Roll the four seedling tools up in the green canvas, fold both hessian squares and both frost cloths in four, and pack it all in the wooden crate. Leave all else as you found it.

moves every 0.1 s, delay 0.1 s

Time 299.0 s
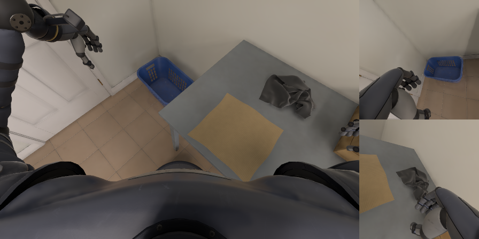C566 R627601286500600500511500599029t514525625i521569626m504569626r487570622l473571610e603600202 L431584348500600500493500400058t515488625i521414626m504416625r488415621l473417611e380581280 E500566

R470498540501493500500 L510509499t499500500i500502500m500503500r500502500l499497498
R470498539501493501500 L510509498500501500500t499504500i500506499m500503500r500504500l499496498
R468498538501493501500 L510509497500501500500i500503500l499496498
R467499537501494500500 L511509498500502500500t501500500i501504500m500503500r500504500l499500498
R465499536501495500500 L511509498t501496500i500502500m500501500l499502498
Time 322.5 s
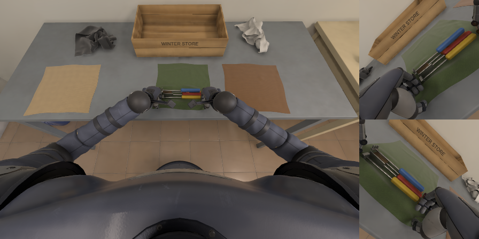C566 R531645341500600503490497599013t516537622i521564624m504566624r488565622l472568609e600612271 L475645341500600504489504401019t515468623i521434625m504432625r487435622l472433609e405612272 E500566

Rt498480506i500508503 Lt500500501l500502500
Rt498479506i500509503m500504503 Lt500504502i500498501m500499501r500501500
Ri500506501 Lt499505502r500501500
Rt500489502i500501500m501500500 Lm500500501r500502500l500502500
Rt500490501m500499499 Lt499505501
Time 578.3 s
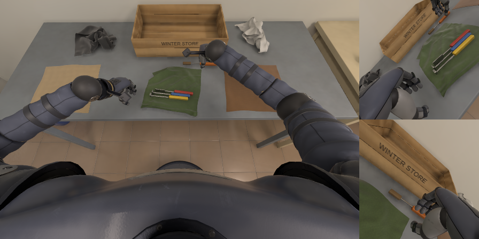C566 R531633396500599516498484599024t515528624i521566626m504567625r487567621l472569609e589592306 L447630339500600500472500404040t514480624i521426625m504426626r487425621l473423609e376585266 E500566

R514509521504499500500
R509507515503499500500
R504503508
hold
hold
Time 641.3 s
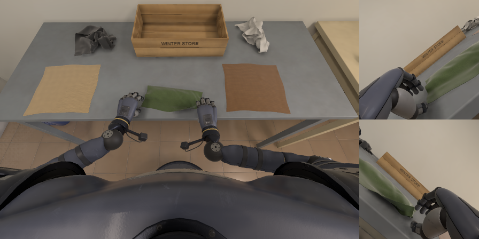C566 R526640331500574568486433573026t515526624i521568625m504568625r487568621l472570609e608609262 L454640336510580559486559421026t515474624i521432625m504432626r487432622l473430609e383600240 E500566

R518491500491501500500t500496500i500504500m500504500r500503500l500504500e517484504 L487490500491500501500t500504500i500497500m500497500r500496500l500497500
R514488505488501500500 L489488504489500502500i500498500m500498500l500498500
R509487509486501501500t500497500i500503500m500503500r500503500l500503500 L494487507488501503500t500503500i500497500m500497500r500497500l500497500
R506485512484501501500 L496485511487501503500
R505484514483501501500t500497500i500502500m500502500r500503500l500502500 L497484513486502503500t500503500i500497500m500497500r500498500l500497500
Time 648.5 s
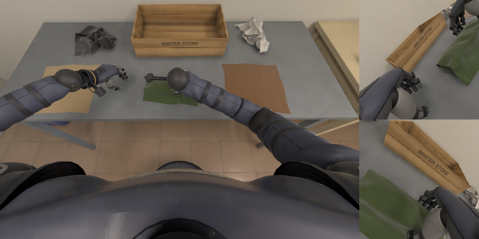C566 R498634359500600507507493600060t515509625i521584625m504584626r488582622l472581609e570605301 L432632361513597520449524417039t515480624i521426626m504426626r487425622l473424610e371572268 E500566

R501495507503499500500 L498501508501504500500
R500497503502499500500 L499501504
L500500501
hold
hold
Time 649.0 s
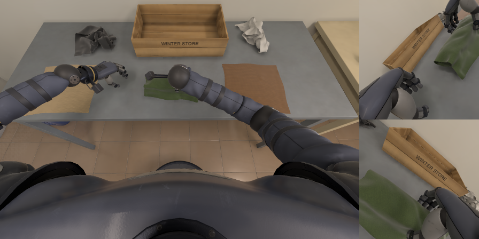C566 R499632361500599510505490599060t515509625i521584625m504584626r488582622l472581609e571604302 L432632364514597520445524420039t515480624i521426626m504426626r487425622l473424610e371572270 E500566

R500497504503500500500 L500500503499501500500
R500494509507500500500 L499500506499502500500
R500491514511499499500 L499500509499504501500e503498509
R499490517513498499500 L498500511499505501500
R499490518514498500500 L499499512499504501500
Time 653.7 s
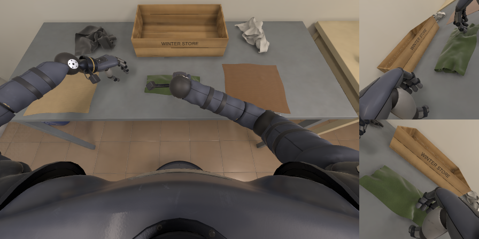C566 R498636355500599510501490599039t515519625i521572626m504574625r488573621l472574609e573607298 L431633373514598516436521426039t515480624i521426626m504426626r487425622l473424610e375574278 E500566

Rt500503500i500499500m500497500
Rt500501500m500497500
hold
R500501499501499500500t500501500i500499500r500498500l500498500
R499506499503499500500m500498500
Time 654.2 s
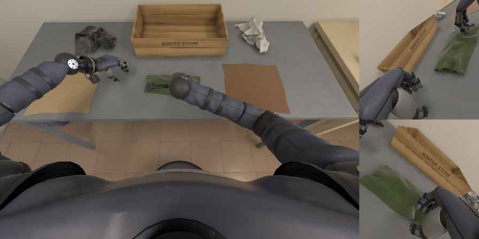C566 R498637354500599510501490599033t515523625i521571626m504572625r488572621l472574609e573607298 L431633373514598516436521426039t515480624i521426626m504426626r487425622l473424610e375574277 E500566

R499512500505500500500t500503500i500497500m500496500r500497500l500497500
R499514500507500500500t500505499i500496499m500498499
R499513500507500500500t500501500i500498500m500499500e503503495
R499508500
Rt500499500i500501500m500499500
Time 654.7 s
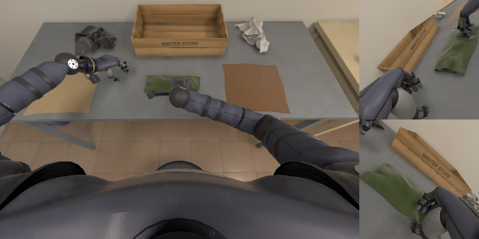C566 R497643355500598520500480598026t515526624i521567625m504569625r488569621l472571609e575609296 L431633373514598516436521426039t515480624i521426626m504426626r487425622l473424610e375574278 E500566

hold
hold
R500500501t500503500i500497500m500497500r500497500l500497500
R500500502t500504499i500498500m500499500r500494500l500494500
R501500502t500503500i500497500m500498500r500498500l500497500
R501501502i500499500m500499500r500495500l500495500
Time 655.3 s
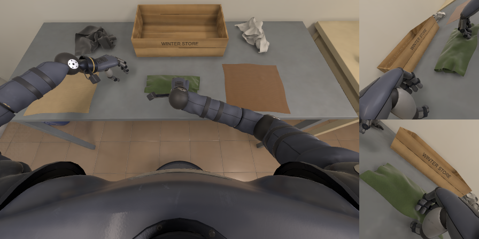C566 R497643355500598520500480598023t515528624i521566625m504566625r488566621l472567609e574609296 L431633373514598516436521426039t515480624i521426626m504426626r487425622l473424610e375574278 E500566

R500501502t500505499i500497499
R500500502t500504500i500495500m500496500r500495500l500495500
R500500502i500496500m500496500r500496500l500496500
R500500502t500502501i500497500m500495500r500495500l500495500
R500500502t500503500i500496500m500495500r500495500l500495500
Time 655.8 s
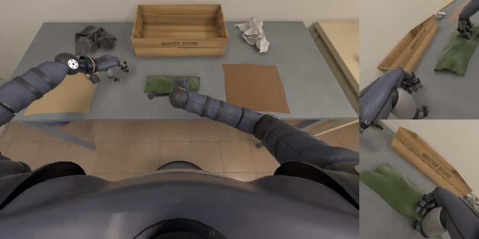C566 R497644356500598520500480598013t515533624i521561625m504562625r488558621l472560609e574609296 L431633372514598516436521426039t515480624i521426626m504426626r487425622l473424610e375575277 E500566

R500500502t500504500i500496500m500495500r500495500l501495500
Rt500504500i500496500m500495500r500495500l501495500
R500500501t500504500i500495500m500495500r500495500l500495500
Rt500504500m500495500r500495500l500495500
Rt500504500i500495500m500495500r500496500
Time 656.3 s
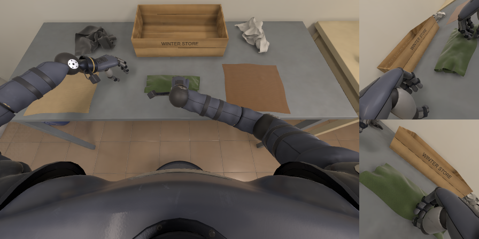C566 R497644357500598520500480598002t515538624i521555625m504555625r488551622l472553609e574609296 L431633372514598516436521426039t515480624i521426626m504426626r487425622l473424610e375574277 E500566

Rt500504500i500495500m500495500
Rt500505500i500495499m500495500l500499500
Rt500506500i500495499
Rt500507499
R500500499501500500500t500506498m500498499
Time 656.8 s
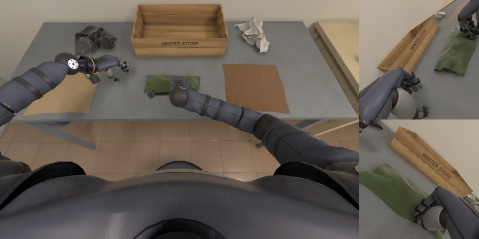C566 R497644357500598520500480598000t515541626i521551626m504548626r488547622l472549609e574609296 L431633372514598516436521426039t515480624i521426626m504426626r487425622l473424610e375574277 E500566

R500499498503500500500t501512496i499492497m500496498
R500497496505500500500t501517494i499490496m501495497
R500495494507500500500m501496498
R500495493509500500500
R501497492509500500500t502516495
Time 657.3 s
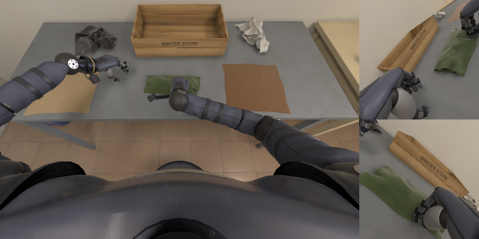C566 R497642356500596527500473596000t514542625i522548625m504547625r488547622l472549609e575610295 L431633372514598516436521426039t515480624i521426626m504426626r487425622l473424610e375574277 E500566

R501499491508500500500
R500501491507500500500t501502499i499502501m500503500r500504500l500504500
R499500491506500500500
R500501490506500500500e502503496
R500501490506500500500e503502496
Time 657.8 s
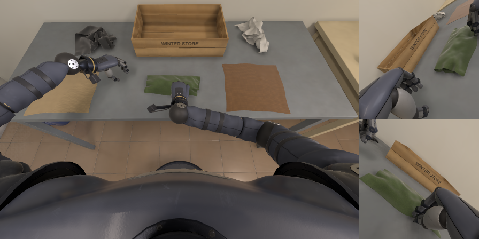C566 R497641351500591542500458591000t515541625i521552626m504550626r488551622l472552609e577612290 L431633372514598516436521426039t515480624i521426626m504426626r487425622l473424610e375575278 E500566

R500501490506500500500t500503499i500498499m500500499
R500501489505500500500
R500501490504500500500t501504499i500497499
R500500491504500500500t501505499
R500500492m500499500
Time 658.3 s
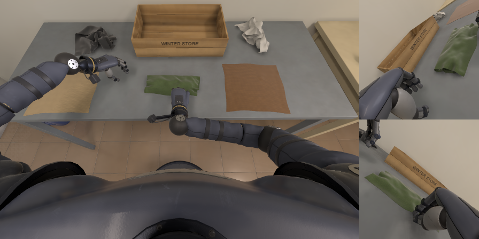C566 R497642346500586551500449586000t515542625i522552626m504550625r488551622l472553609e578614287 L431633373514598516436521426039t515480624i521426626m504426626r487425622l473424610e375574278 E500566

R500501494501500500500
Rt500503499i499497499m500499500
hold
hold
Rt501503499
hold
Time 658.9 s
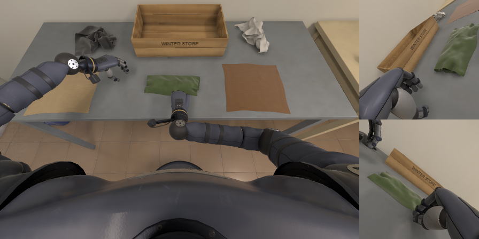C566 R497642344500585553500447585000t515542625i521552626m504550625r488551622l472553609e578615286 L431633372514598516436521426039t515480624i521426626m504426626r487425622l473424610e375574277 E500566

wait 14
Ri500498499
hold
hold
Rt500504498i500497499
hold
hold
Rt501505499
hold
hold
Rt500504498
hold
Rt500503499
R501499500t501504499 L501500500t500498500i500502500m500502500r500503500l500502500
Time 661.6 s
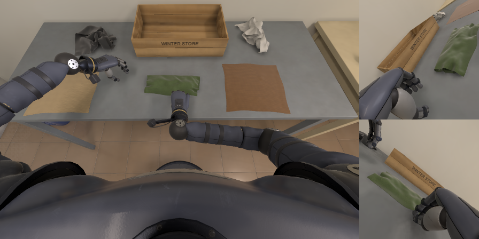C566 R497642344500585553500447585000t514542624i522552626m504550625r488551622l472553609e578615286 L431633372514598516436521426039t515480624i521426626m504426626r487425622l473424610e375574277 E500566

R504496502498500500500t501505499 L505499499499499501500t500496500i500503500
R507492504496498500500t501504499 L510497498498498501500t500498500m500503500l500501500
R511488507493497500500 L516496496497495502500t500498500r500504500l500503500
R514487509490496499500 L521497493497493503500t501494499i500504499m500503499r500506500l500506500
R515488509489496499500e517485512 L524498492497492503500t500496500i500505500m500505500l500504500
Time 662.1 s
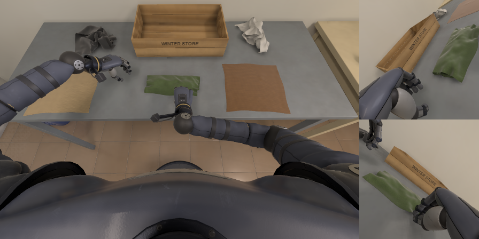C566 R501638346499589545497455589000t515542625i522552626m504550625r488551622l472553609e582612288 L436632371510599514440517422033t515477624i521429625m504429626r487430622l473427610e376574279 E500566

R515491509489496500500e517485511 L525499491496491502500t500497500m500505500r500505500l500505500
R515495509489496500500e516486509 L526499490496490502500t500498500i500504500m500505500r500504500l500505500
R515498509488496499500 L527501489497489502500t500497500i500505500m500505500r500505500l500505500
R515501510488496499500 L528505488497487501500i500505500m500505500r500505500l500505500
R516504510488496498500 L529510487496486501500t500494500i500505500m500505500r500506500l500506500
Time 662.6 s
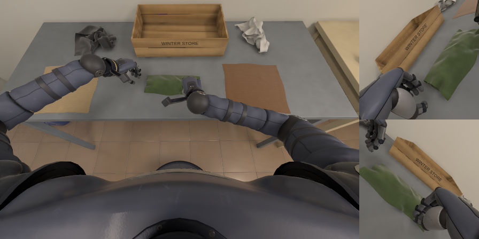C566 R510635351497597522489478597000t515542625i522552626m504550625r488551622l472553609e592603294 L452632365504600508458509410018t515471624i521438625m504438625r487439622l472436610e381580283 E500566

R514506509488497498500 L527514486497487501500t500497500i500505500m500505500
R512508508489497499500 L524516487497488501500t500497500i500505500m500504500r500503500l500504500
R509507506492498499500 L519514489498490501500t499497500m500503500
R507506504494499499500 L514510492499493501500t499496500
R504503502 L508505495499496501500t500496500
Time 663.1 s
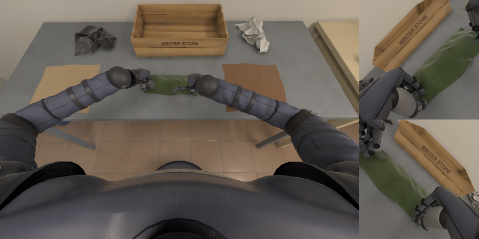C566 R516639354499600505484495599000t515542625i522552626m504550625r488551622l472553609e595599296 L463639359501600504477505403007t515466624i521444625m504444625r487443622l472442610e389589286 E500566

Lt500499500i500502500m500501500
Lt501495498i500504499m500502499
Rt500503498 Lt500499500i499500500m501500500
Li500498500m500499500
Rt500504498
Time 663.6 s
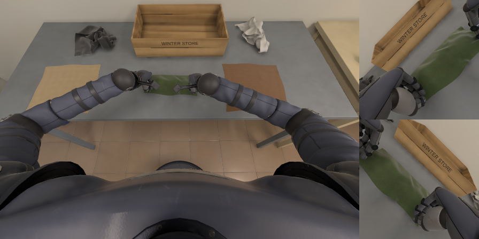C566 R516640354499600504483496599000t514542624i522552626m504550625r488551622l472553609e596599296 L464640358500600504479504402002t515462624i521445625m504445625r487443622l472442610e391591287 E500566

R500501500 L500501500
R499506502496500500500 L500506500497500500500
R499512504493500499500 L500511500493500501500
R499512504495500499500 L500511501
R500509501 L500509501498500501500e502499503
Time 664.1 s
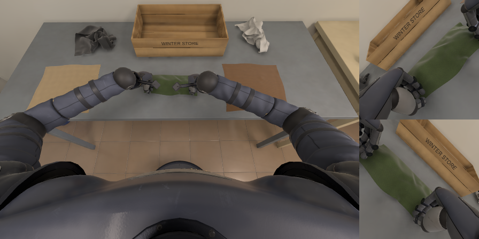C566 R516643355500600497483503599000t514542624i522552626m504550625r488551622l472553609e594599297 L464643358500600498479498402004t515463624i521444625m504444625r487443622l472442610e392592288 E500566

R500504499t501510498i499492497m500494499r500496500l500496500 L500505499
Rt501515496i499490496m500493498
R500502499
Rt502515496i499490497
hold
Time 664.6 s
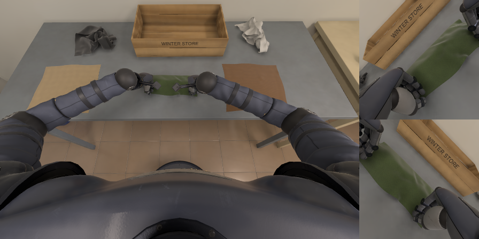C566 R516644355500600497483503599000t514543625i522550625m503547625r488547622l472549609e593599297 L464645358499600497479497402003t515463624i521444625m504444625r487443622l472442610e393592289 E500566

hold
R500502497 L500501498
R500502494 L500501495
R501502491 L500501492
R501502489 L500501489
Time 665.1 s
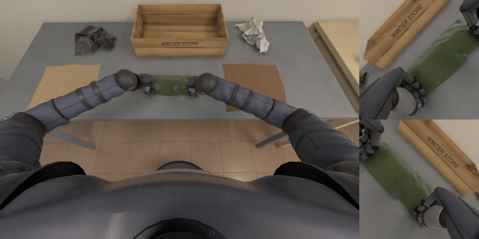C566 R516644354500600497483503599000t514544625i523550626m503547625r488547622l472549609e594600296 L464644356499600497479497402003t515463624i521444625m504444625r487443622l472442610e392592288 E500566

R500502488 L500501488i499500501
R500502488e504500497 L500501489
R501502488 L500502489
R501502488 L499502488
R500502487 L499502487i501499500
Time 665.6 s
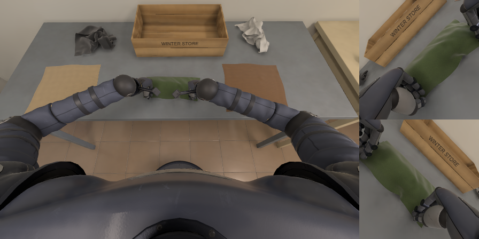C566 R516644348500600497483503599000t514544625i523550626m503547626r488547622l472549609e595600295 L464644350499600497479497402003t515463624i520444626m504444625r487443622l472442610e390592285 E500566

R500502488 L500502488i501500499
R500502489 L500502489
R500502490t502514495 L500502491
R501502491 L500501493
R501502494 L500501494
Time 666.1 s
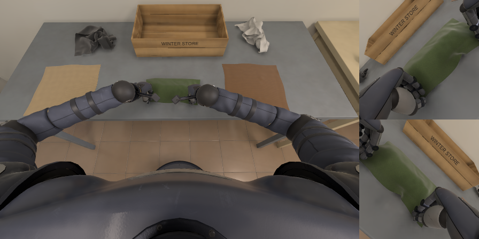C566 R516644342500600497483503599000t514544625i523550626m503547626r488547622l472549609e597602292 L464645345499600497479497402003t515463624i521444625m504444625r487443622l472442610e388592282 E500566

hold
R500502498
hold
hold
L497493501501501500500i500499501
L493486502502502499500
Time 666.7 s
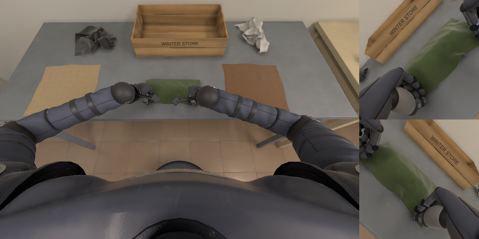C566 R516644341500600497483503599000t514544625i523550626m503547625r488547622l472549609e597602292 L464644344499600497479497402003t515463624i521444625m504444625r487443622l472442610e387592282 E500566

L488484506503504499500
L484487510503506499500t500501500i500499499m500498500r500499500l500498500
L481493513504508498500
L478497516504511498500t500504500i500497500m500496500r500496500l500496500
L476498518504513498500
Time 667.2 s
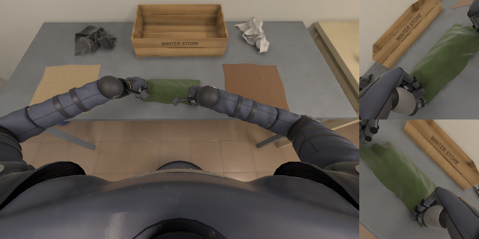C566 R516644341500600497483503599000t514544625i523550626m503547625r488547622l472549609e597602292 L457638348501600503470503405005t515463624i521443625m504443625r487443622l472441610e381585279 E500566

L474498521504515497500t500505500i500496500m500496500r500495500l500495500
L474500522503516497500i500496500m500497500
L474499523504517498500t500504500i500496500m500496500r500496500l500496500
L475499523504517498500t500504500i500496500m500496500r500496500l500496500
L475500523503516498500t500504500i500496500m500496500r500496500l500496500
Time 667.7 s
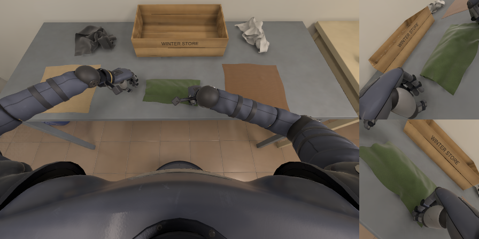C566 R516644341500600497483503599000t514544625i523550626m503547625r488547622l472549609e597602292 L442637361507599509441511420018t515470624i521437625m504436625r487436622l472434610e375573277 E500566

L478500521503515498500t500504500i500496500m500496500r500496500l500496500
L482499519503514498500t500504500i500496500m500496500r500496500l500496500
L486499514502511499500
L490500509501508499500
L495500505501505499500e503500505
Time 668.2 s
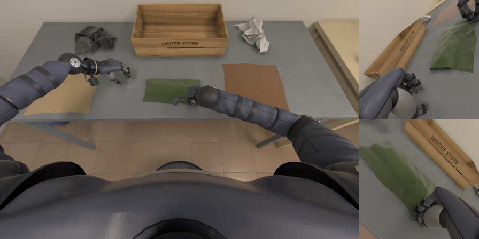C566 R516644341500600497483503599000t514544625i523550626m503547625r488547622l472549609e597602292 L432637370513599511425517436029t515475624i521431625m504431625r487430622l472428610e377575281 E500566

Le500497502
hold
hold
R500497500m501496498
R500492501t501510496i498493497m501498498r500501500l500501500
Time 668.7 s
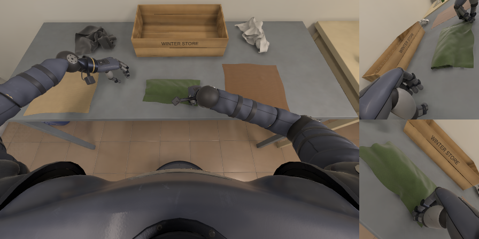C566 R516644341500600497483503599000t514544625i523550626m503547625r488547622l472549609e597602292 L431637372514598511422518440030t515476624i521431625m504430625r487430622l472428610e378574282 E500566

R499486502501501500500t501498499i498502499m500507500r500508500l499507500
R498484503t501499500i499500500m500502500r500504500l500504500
R497486504501501500500t501491500i500509501m500509500r500510500l500511500
R497490505501501500500t501496500i500503500m500504500r500504500l500504500
R496492506501501500500t500489500i499511500m500511500r500511500l501509500
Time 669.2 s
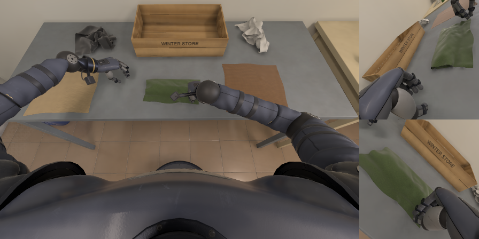C566 R515637343500600498485502599001t515539625i522556626m504555625r487556622l472558609e595600295 L431637372514598511422518440030t515476624i521431625m504430625r487430622l472428610e378574282 E500566

R495494507501502500500t500498500i499501499m500502500r500502500l501502500
R494495508t500491500i499508499m500508500r500508500l501508500e492497509
R493495509500502500500t500498500i500502500m500502500r500501500l500503500
R492495510500502500500t500490500i500510500m500510500r500509500l500509500
R492496510500502500500t500497500i500502500m500502500r500502500l500503500
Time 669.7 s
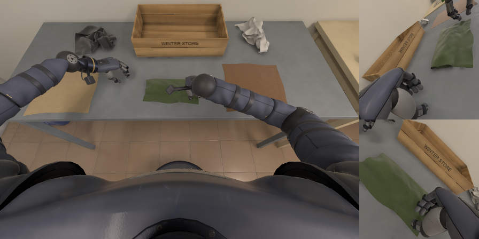C566 R512634347500600499488501599018t515530625i521564626m504564626r487564622l472566610e590599299 L431637372514598511422518440030t515476624i521431625m504430625r487430622l472428610e378574282 E500566

R491497511501502500500t500490500i500509500m500509500r500509500l500509500
R491497512501502500500t500498500i500502500m500502500r500502500l500502500
R491497512t500491500i500509500m500509500r500509500l500509500
R491498512500502500500t500498500i500502500m500501500r500502500l500502500
R491499512500503500500t500491500i500509500m500509500r500509500l500509499
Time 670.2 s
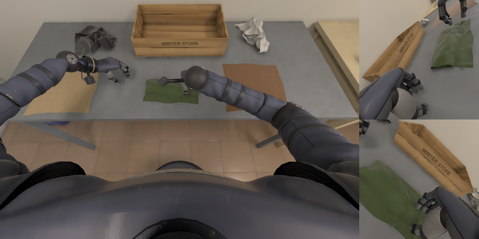C566 R507632353500600500491500600035t515522625i521572626m504572626r487572622l472574610e585599302 L431637372514598511422518440030t515476624i521431625m504430625r487430622l472428610e378574282 E500566

R490500513t500498500i500501500m500501500r500502500l500501499
R489501516500502500500t500491500i500509500m500509500r500509500l500509500
R488503518500503501500t500498500i500502500m500502500r500502500l500504501
R488504518500504501500t500491499i500509499m500509499r500509500l500509499
R489505517500504500500t500497499i500502499m500502499r500502500l501501499
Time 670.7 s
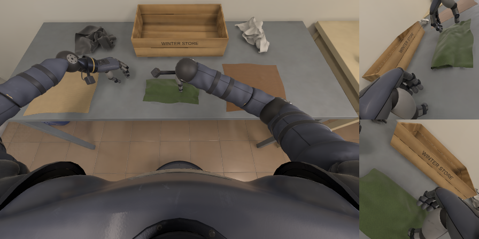C566 R500633362500600499497501600053t515513625i521581626m504581626r487582622l472585610e574598307 L431637372514598511422518440030t515476624i521431625m504430625r487430622l472428610e378574282 E500566

R491506514t500490500i500509500m500509500r500509500l500507498
R493507510501501500500t501488500i500512500m500512500r500512500l500510497e491497504
R497509505
R500512501500501500500
R501514500t500498500
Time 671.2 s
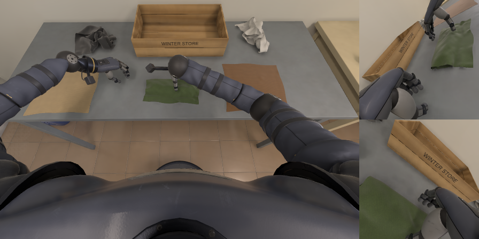C566 R497637368500600499500501600081t515499625i521595625m504595625r487596622l472597606e570598308 L431637372514598511422518440030t515476624i521431625m504430625r487430622l472428610e378574282 E500566

R500514500
R500512499
R500509499
R500505500
hold
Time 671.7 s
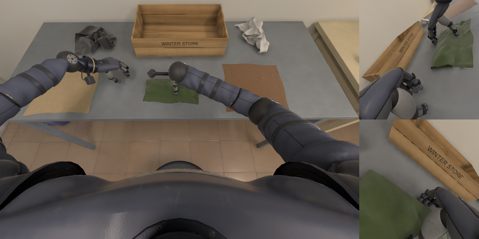C566 R497644368500600499501501600084t515497624i521597625m504597625r487597622l472598606e569600306 L431637372514598511422518440030t515476624i521431625m504430625r487430622l472428610e378574282 E500566

hold
R500499499t500503500i500497500m500498500r500497500l500498501
R500499498t500504501i500497501r500493500l500494502
R500500498t500502500i500496500m500496500r500498500l500499501
R500500498t500502500i500498500m500499500r500495500l500496502
R501500498t500506500i500496500m500499500
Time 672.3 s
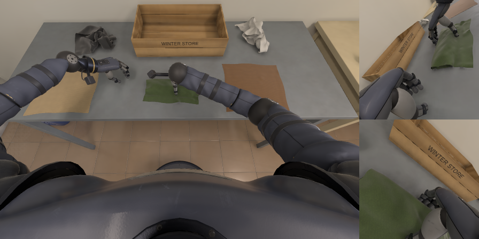C566 R497644367500600499501501600078t515500625i521592626m504594625r487593622l472594607e569600306 L431637372514598511422518440030t515476624i521431625m504430625r487430622l472428610e378574282 E500566

Rt500512500i500494500m500497500r500495500l500496502
R500500498t500513500i500493500m500496500l500497501
R500500498t500511500i500493500m500494500r500496500l500496501
R500500498t500509499i500492500m500493500r500494500l500495500
R500500498t500509499i500491500m500494500r500493500l500496499
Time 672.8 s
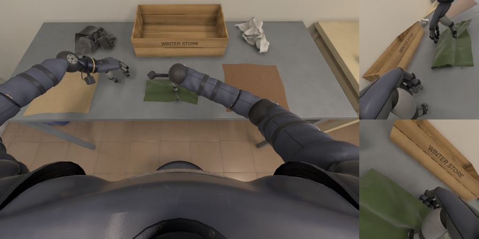C566 R497644366500600499501501600061t515511625i521587625m504589625r487587622l473587610e569601306 L431637372514598511422518440030t515476624i521431625m504430625r487430622l472428610e378574282 E500566

R500500498t500510499i500491500m500495500r500499500l500498498
Rt500511499i500491500m500495500r500499499
R500500499t500512499r500498499l499500499
Ri500491500r500498500l500499500
hold
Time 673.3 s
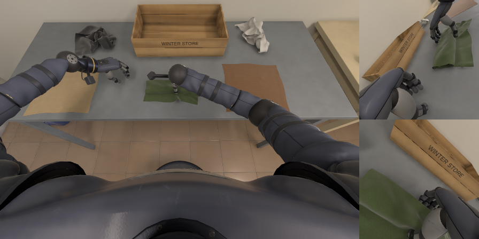C566 R497644366500600499501501600059t515511625i521585626m504585625r487584621l472581609e570601305 L431637372514598511422518440030t515476624i521431625m504430625r487430622l472428610e378574282 E500566

hold
hold
hold
hold
Rm500495499
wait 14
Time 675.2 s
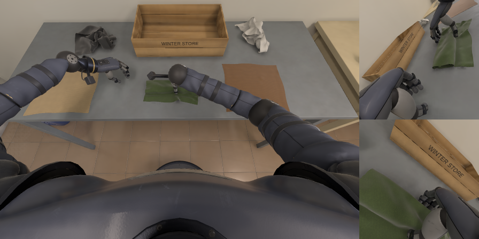C566 R497644366500600499501501600059t515510625i521585626m504585625r487584622l473580609e570601305 L431637372514598511422518440030t515476624i521431625m504430625r487430622l472428610e378574282 E500566

hold
hold
R501498500
R501495500
R500492501501500500500 L499499501
R500491502 L499498502
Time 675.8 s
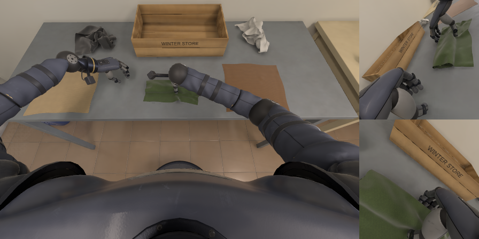C566 R497643366500600499501501600059t515510625i521584626m504585625r487584622l473580609e570601305 L431637372514598511422518440030t515476624i521431625m504430625r487430622l472428610e378574282 E500566

R500490503502500500500 L499498502
R500489503502500500500t501513499r500498500 L499498503
R500489505503500500500 L498498505
R500489506504500500500 L498498506
R500489508505500500500 L498497508500501500500
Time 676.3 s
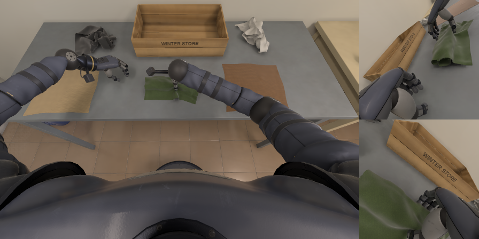C566 R497637368500600505501495600059t515510625i521584626m503584625r487584622l473580609e570599307 L429636374514598511422518440030t515476624i521431625m504430625r487430622l472428610e379575283 E500566

R500489510506500500500e502494505 L497496511
R500489512508500500500 L496496513501501499500
R500489513509500500500 L497496514
R500490513509500500500 L496496514501501499500
R501491512509500500500 L496496513501502499500
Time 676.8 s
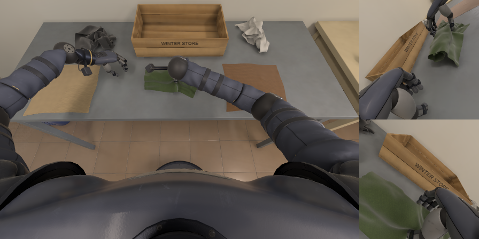C566 R497631375500598518501482598059t515510625i521584626m503584625r487583622l473580609e571597309 L428634380516598512421519441030t515476624i521431625m504430625r487430622l472428610e381576287 E500566

R501492511508500500500 L497497512
R500493511508500500500i499491499 L498497511501501499500
R500494511508500500500 L498497510
R500494510509500500500 L497497509501501499500
R500494509509500500500t500514499m501496500l500499500 L498497509
